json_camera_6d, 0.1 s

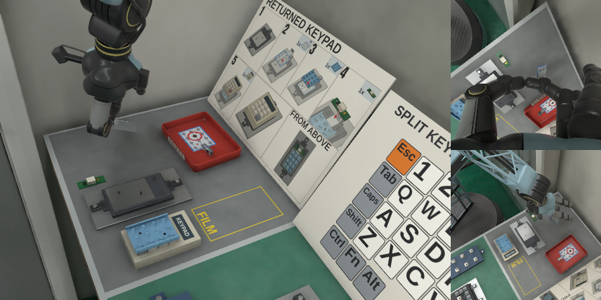R -229 -54 908, -23 64 73, 18 -71 68, 0, tips 0 -13 157, 30 113 166, 0 8 160, -30 113 166. Camera 661, 5 -77 -64
{"arm": {"position": [-0.229, -0.054, 0.908], "rotation": [-0.957, -0.286, -0.050, 0.177, -0.711, 0.681], "gripper": 0.000, "thumb": [0.000, -0.013, 0.157], "index": [0.030, 0.113, 0.166], "middle": [0.000, 0.008, 0.160], "ring": [-0.030, 0.113, 0.166]}}

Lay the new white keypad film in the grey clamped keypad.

{"arm": {"position": [-0.221, -0.050, 0.903], "rotation": [-0.967, -0.178, -0.182, 0.004, -0.726, 0.687], "gripper": 0.000, "thumb": [0.000, -0.012, 0.157], "index": [0.030, 0.113, 0.165], "middle": [0.000, 0.005, 0.159], "ring": [-0.030, 0.114, 0.165]}}
